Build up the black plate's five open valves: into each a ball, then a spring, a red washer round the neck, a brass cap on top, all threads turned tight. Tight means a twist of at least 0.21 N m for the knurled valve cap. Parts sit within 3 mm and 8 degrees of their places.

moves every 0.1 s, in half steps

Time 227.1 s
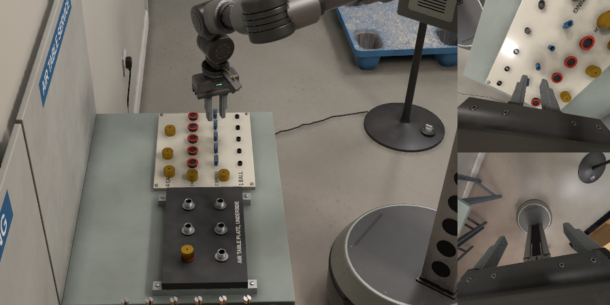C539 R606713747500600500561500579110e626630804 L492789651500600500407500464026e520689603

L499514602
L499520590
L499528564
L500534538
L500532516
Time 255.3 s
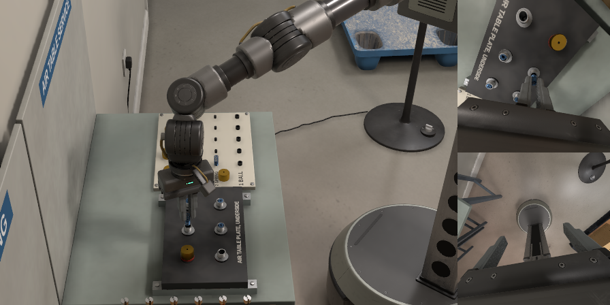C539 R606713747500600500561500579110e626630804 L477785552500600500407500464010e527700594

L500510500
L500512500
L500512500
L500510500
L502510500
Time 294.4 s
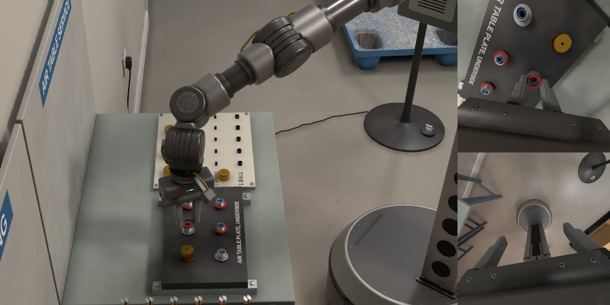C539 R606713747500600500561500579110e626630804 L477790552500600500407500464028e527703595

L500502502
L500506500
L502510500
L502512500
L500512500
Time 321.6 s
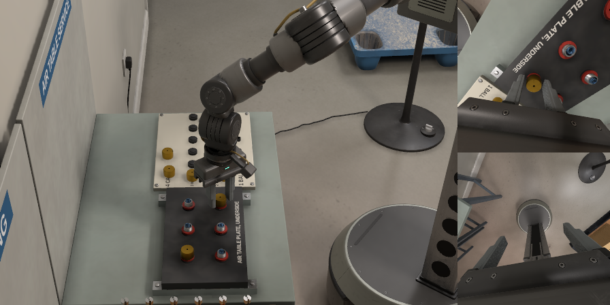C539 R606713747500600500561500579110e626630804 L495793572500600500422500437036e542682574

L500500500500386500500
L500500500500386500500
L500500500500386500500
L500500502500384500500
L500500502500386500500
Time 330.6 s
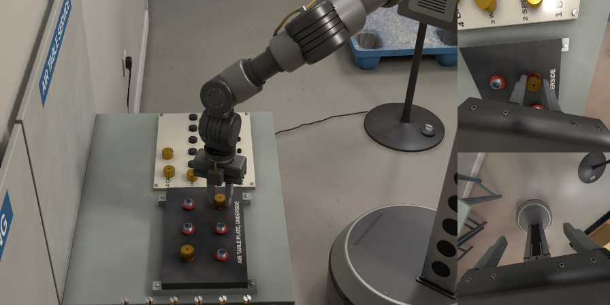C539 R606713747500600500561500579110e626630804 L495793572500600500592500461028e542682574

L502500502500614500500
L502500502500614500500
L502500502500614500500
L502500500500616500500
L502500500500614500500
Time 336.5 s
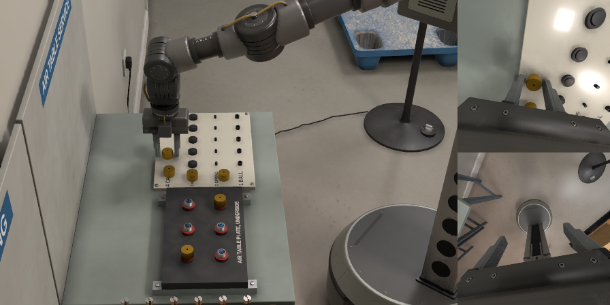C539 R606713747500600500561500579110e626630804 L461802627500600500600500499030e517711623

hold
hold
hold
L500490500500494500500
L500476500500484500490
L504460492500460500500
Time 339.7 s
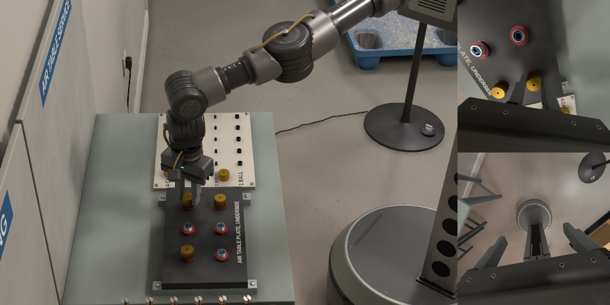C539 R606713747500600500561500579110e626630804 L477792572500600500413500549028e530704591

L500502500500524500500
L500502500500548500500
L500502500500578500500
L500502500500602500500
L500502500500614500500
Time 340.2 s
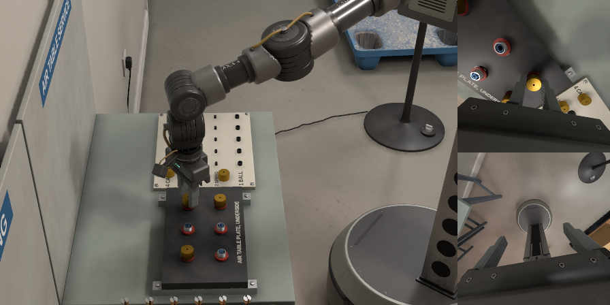C539 R606713747500600500561500579110e626630804 L477792572500600500450500587028e530703591

L498502502500614500500
L498502502500614500500
L498502502500614500500
L498502502500614500500
L500502502500616500500
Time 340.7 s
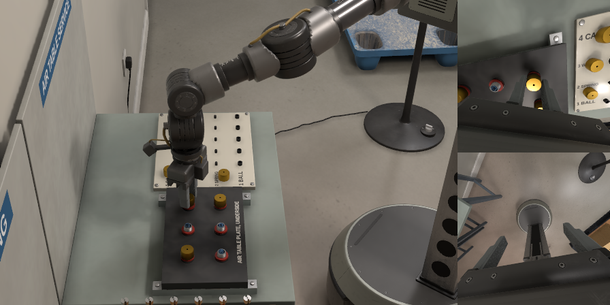C539 R606713747500600500561500579110e626630804 L477792572500600500550500587028e530701590

L500502502500614500500
L500502502500614500500
L500502502500616500500
L500502504500616500500
L500502504500616500500
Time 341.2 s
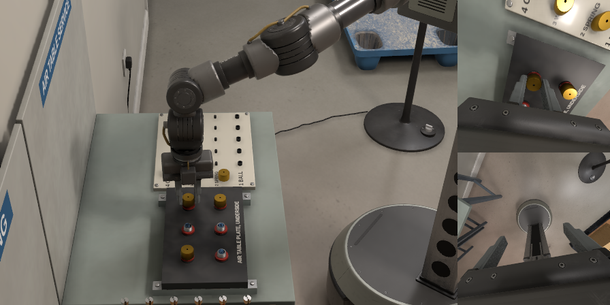C539 R606713747500600500561500579110e626630804 L476792572500600500600500500028e530698588

L500502504500614500500
L500502504500614500500
L500502504500614500500
L500502504500616500500
L502502502500616500500
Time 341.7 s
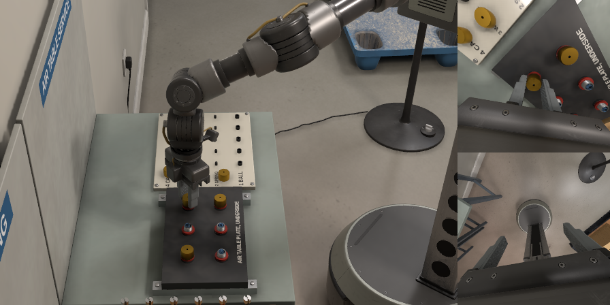C539 R606713747500600500561500579110e626630804 L476792572499600500550500414028e530696588

L502502502500614500500
L502502502500614498500
L502502502500614498500
L502502502500614500500
L500502502500614500500e498486500
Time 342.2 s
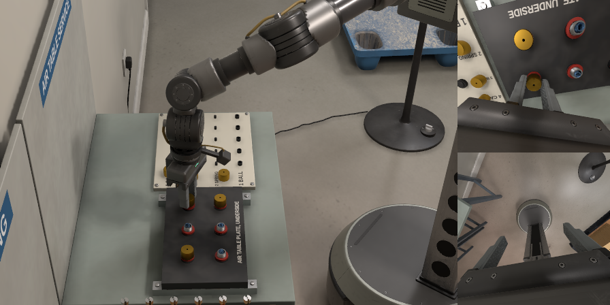C539 R606713747500600500561500579110e626630804 L476792572500600500451500413028e530694588

L500502502500614500500
L500502502500616500500
L500502502500608500500
L500502500500568500500
L500502500500526500500
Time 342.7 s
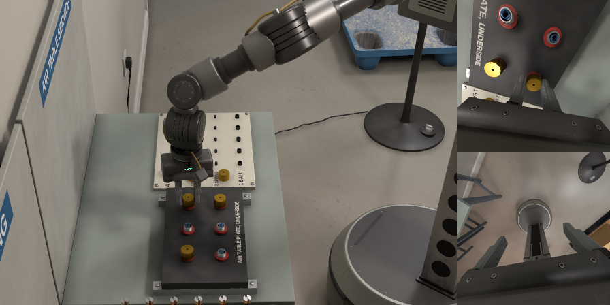C539 R606713747500600500561500579110e626630804 L476792572500600500401500486028e530692588

hold
hold
L500500500500500500500
hold
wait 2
L500500500500474500510
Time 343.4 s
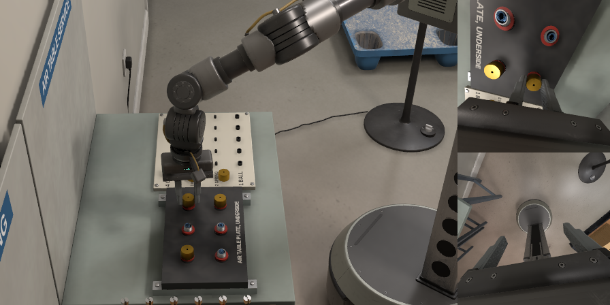C539 R606713747500600500561500579110e626630804 L476792572500600500401500489028e530692588

L500502500500448500508
L500502500500420500500
L500500500500398500500
L500500500500386500500
L502500500500386500500
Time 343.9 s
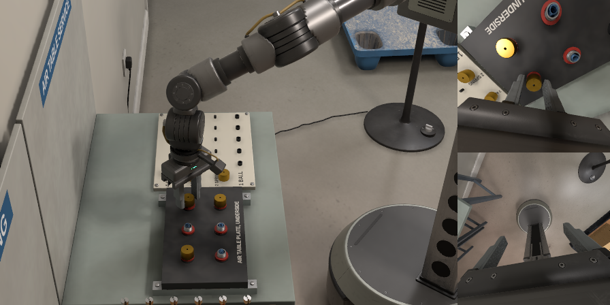C539 R606713747500600500561500579110e626630804 L476792572500600500435500424036e530694588

L500498500500384500500
L500498500500386500500
L500500502500386500500
L502500502500384500500
L500500500500384500500
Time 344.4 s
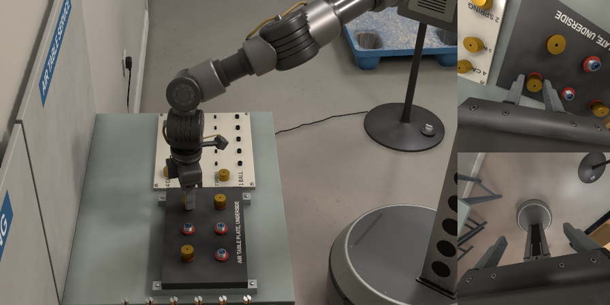C539 R606713747500600500561500579110e626630804 L476792572500600500533500406036e530696588

L500500498500384500500
L500500502500388500500
L502500500500388500500
L500500500500386500500
L502498500500386500500
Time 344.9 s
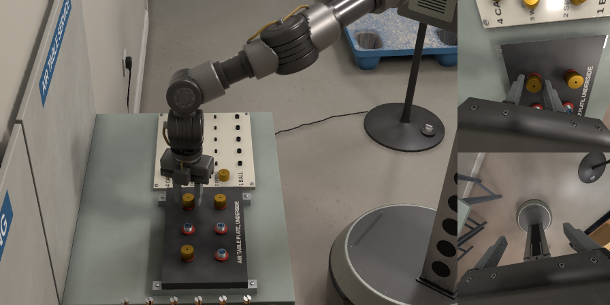C539 R606713747500600500561500579110e626630804 L476793572500600500598500481036e530698588

L500498500500386500500
L500498500500386500500
L500500502502384500500
L502500500502386500500
L500500500500386500500
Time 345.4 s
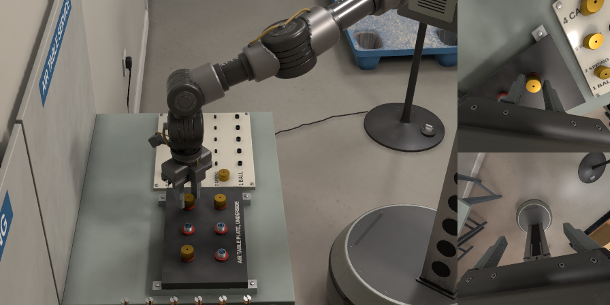C539 R606713747500600500561500579110e626630804 L476792572500600500565500576036e530701589

L500500500500386498500
L502500500500386500500e498506504
L500500502500388500500
L502498500500386500500
L502500502500386500500
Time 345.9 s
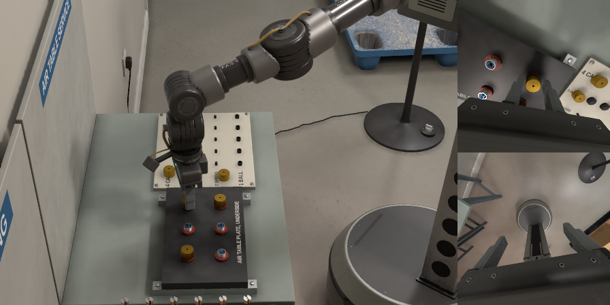C539 R606713747500600500561500579110e625630804 L476792572500600500467500594036e530703591

L500500500500388500500
L500500500500394500500
L500498500500432500500
L500498500500474500500
hold
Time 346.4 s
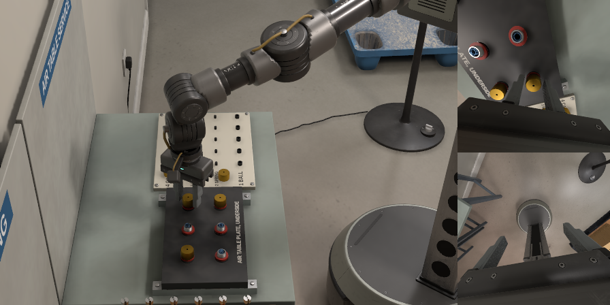C539 R606713747500600500561500579110e625630804 L476792572500600500413500549036e529704592

hold
L502500500500524500485
L500500500500552500500
L500500500500582500500
L498500500500602502500
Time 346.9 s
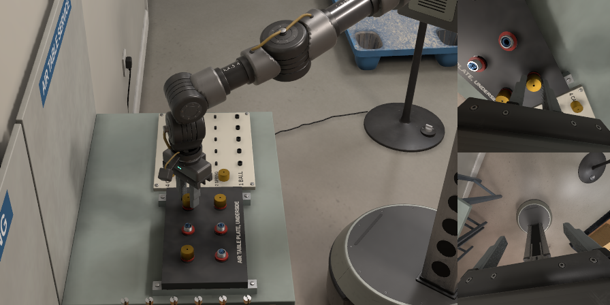C539 R606713747500600500561500579110e625630804 L477792572500600500434500575028e529704592

L498500500500612500500e506486488
L498500500500614500492
L498500500500614500500
L498500502500614500500
L498500502500616500500
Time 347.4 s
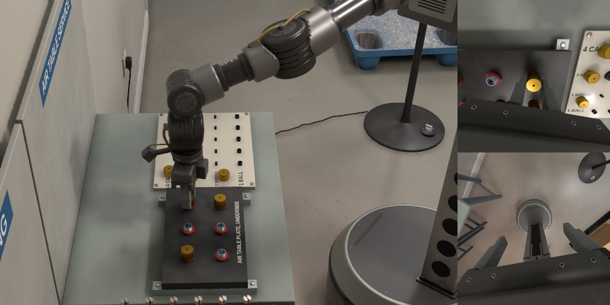C539 R606713747500600500561500579110e626630804 L477793572500600500531500595028e530701590

L498500502500614500500
L498500502500616500500
L500500502500614500500
L500500502500614500500
L500500502500614500500
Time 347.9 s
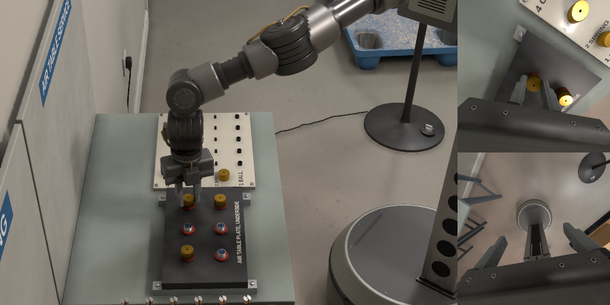C539 R606713747500600500561500579110e626630804 L476793572500600500598500521028e530699589

L500500502500614500500
L500500502500614500500
L500500502500614500500
L500500502500614500500
L500500502500614500500
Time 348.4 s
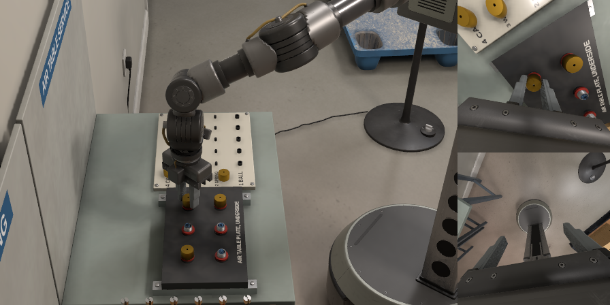C539 R606713747500600500561500579110e626630804 L476793572500600500567500426028e530697589

L500500502500616500500
L500500502500614500500
L500500502500614500500
L500500502500614500500
L500500502500616500500
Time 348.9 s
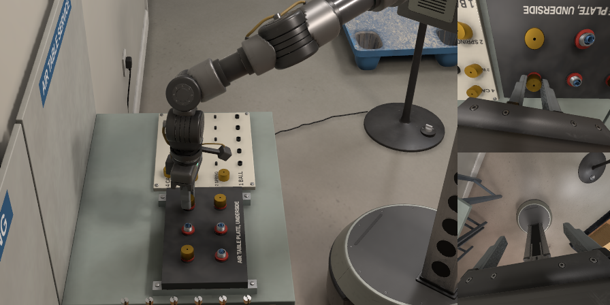C539 R606713747500600500561500579110e626630804 L476793572500600500470500405028e530695588

L500500502500616500500
L500500500500614500500
L500500500500612500500
L500500500500608500500
L500500500500568500500
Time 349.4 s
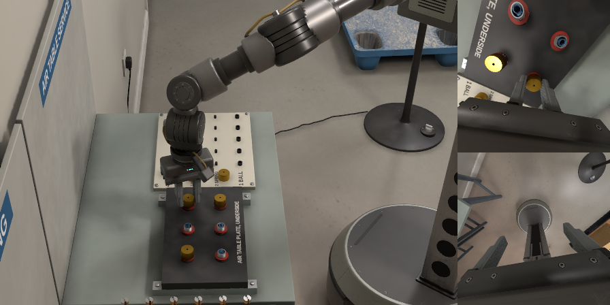C539 R606713747500600500561500579110e626630804 L476793572500600500403500477028e529693588

L500500500500526500500
hold
hold
L500500500500476500510
L500500500500448500508
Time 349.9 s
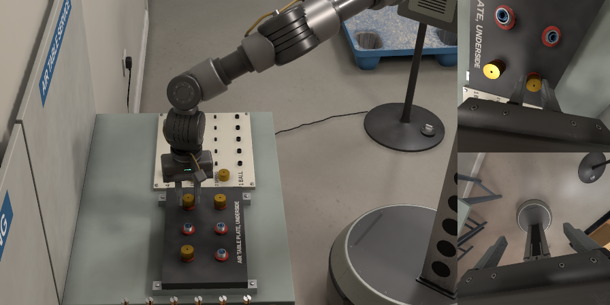C539 R606713747500600500561500579110e626630804 L476793572500600500402500482028e529693588

L500500500500420500500
L500500500500398500500
L500500500500388500500
L500498500500386500500
L502498502500386500500
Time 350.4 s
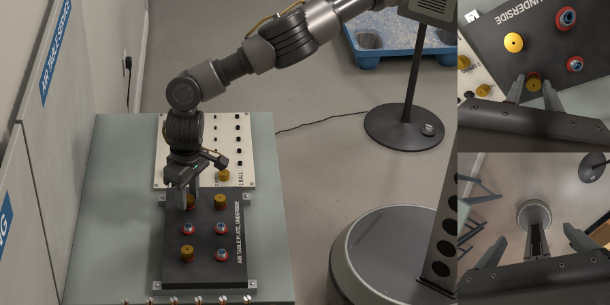C539 R606713747500600500561500579110e626630804 L476793572500600500452500412036e530695588

L500500502500386500500
L500500500500384500500
L500500500500386500500e500500500
L502500498500386500500
L500498500500386500500
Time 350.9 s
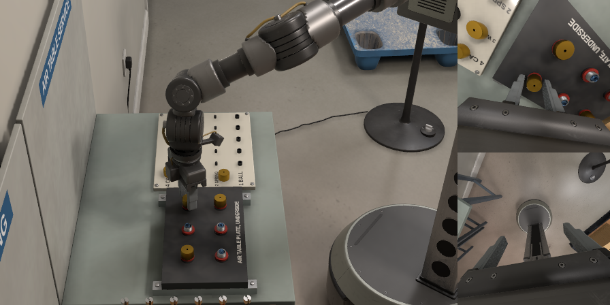C539 R606713747500600500561500579110e626630804 L476793572500600500552500414036e530696588

L502498500500386500500
L500500502500386500500
L500500500500386500500
L500500500500384500500
L502498498500386500500
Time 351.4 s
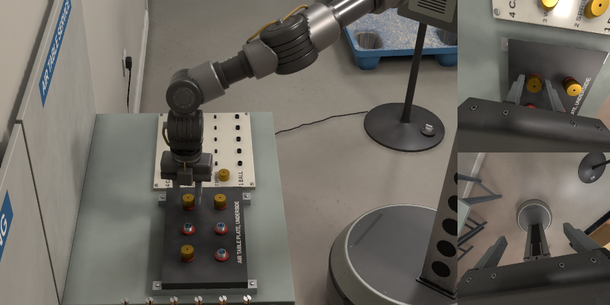C539 R606713747500600500561500579110e626630804 L476793572500600500600500502036e530698589

L502500500500386500500
L502500500500386500500
L500500502500386500500
L500500502502386500500
L500500502502384500500
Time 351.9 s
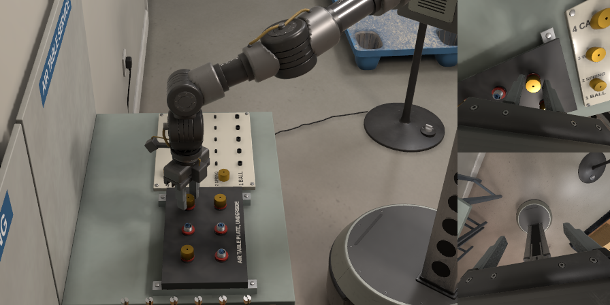C539 R606713747500600500561500579110e626630804 L476793572499600500548500588036e530701589

L502498500500386500500
L502498500500386500500
L500500500500386500500
L500500500500386500500
L500500502502388500500
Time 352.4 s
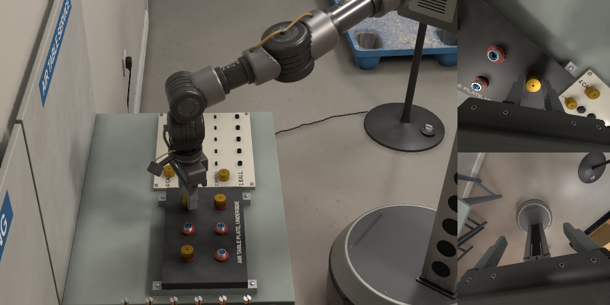C539 R606713747500600500561500579110e626630804 L476793572500600500448500585036e530704591

L500500500500394500500
L502500500500432500500
L502498500500474500500
hold
hold
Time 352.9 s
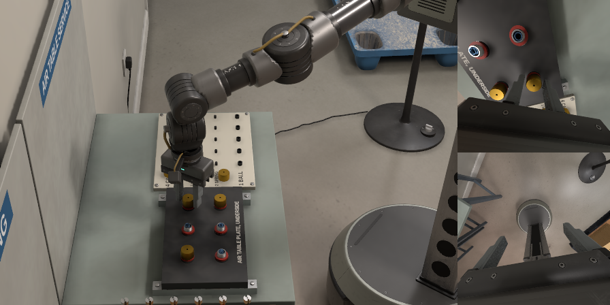C539 R606713747500600500561500579110e626630804 L477793572500600500413500549036e530705591

L500500500500524500485
L500500500500552500500
L500500500500580500500
L500500500500602500500
L500500500500612500500
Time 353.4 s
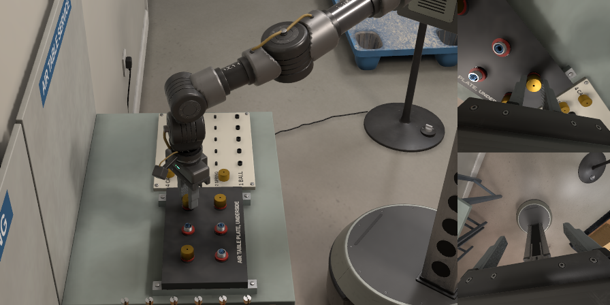C539 R606713747500600500561500579110e626630804 L477793572500600500450500587028e530704591

L500500502500614500500
L500500502500614500492
L500500502500614500500
L500500502500614500500
L500500502500614500500
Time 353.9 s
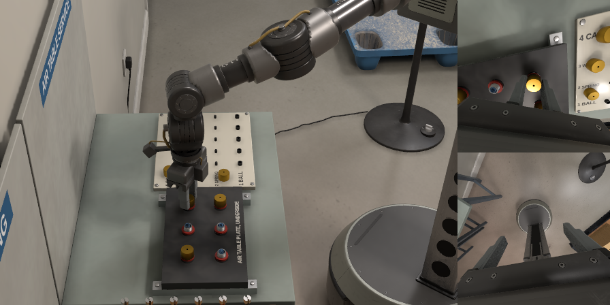C539 R606713747500600500561500579110e626630804 L477793572500600500550500587028e530702590

L500500502500614500500
L500500502500616500500
L500500502500614500500
L500500502500614500500
L500500502500614500500
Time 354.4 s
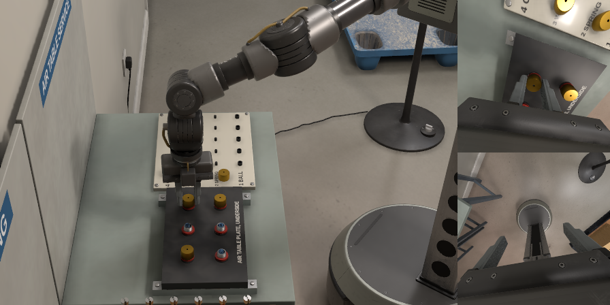C539 R606713747500600500561500579110e626630804 L476793572500600500600500500028e530699589

L500500502500614500500
L500500502500614500500
L500500502500614500500
L500500502500616500500
L500500502500614500500
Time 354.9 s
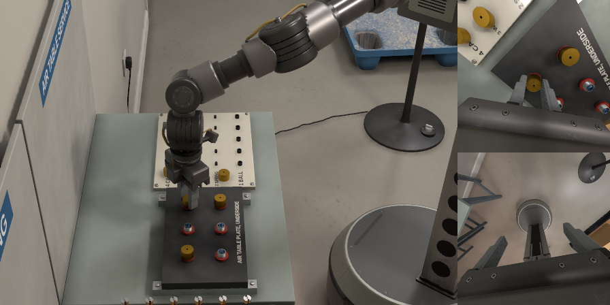C539 R606713747500600500561500579110e626630804 L476793572500600500550500414028e530697589

L500500502500614500500
L500500502500614500500
L500500502500616500500
L500500502500614500500e500484500
L500500502500616500500
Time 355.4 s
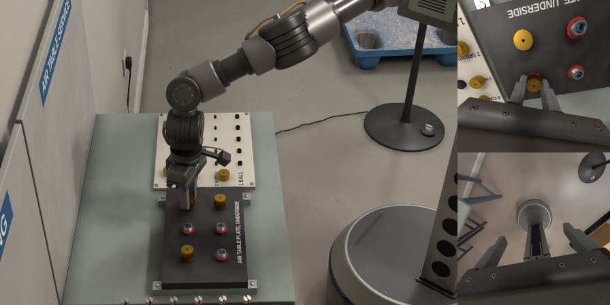C539 R606713747500600500561500579110e626630804 L476793572500600500451500413028e530695589

L500500502500616500500
L500500502500614500500
L500500500500606500500
L500500500500568500500
hold
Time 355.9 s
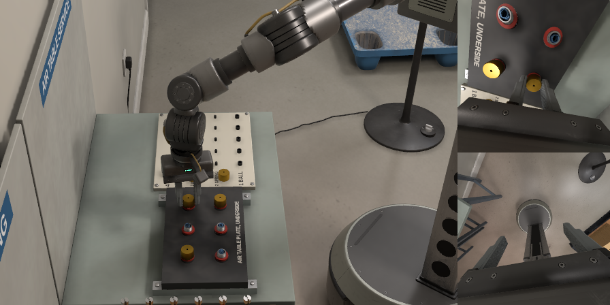C539 R606713747500600500561500579110e626630804 L476793572500600500401500486028e529692588

L500498500500504500500
hold
L500498500500496500510
L500498500500476500508
L500498500500452500500
